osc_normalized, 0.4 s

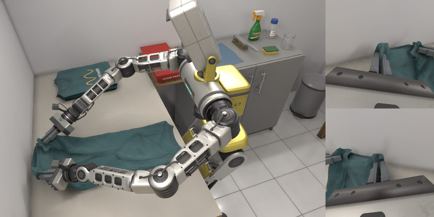R 740 -66 884, 81 47 -35, 51 -86 0, 7. L 733 122 885, 84 -40 -36, -43 -90 -1, 7. Base. Camera 423 779 1748, -18 -71 -68, -97 25 -1

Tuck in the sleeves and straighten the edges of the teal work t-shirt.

[0.043, 0.005, -0.106, -0.032, 0.057, -0.058, 0.86, 0.044, -0.008, -0.104, 0.012, 0.048, 0.062, 0.87, 0.000, 0.000, 0.000]
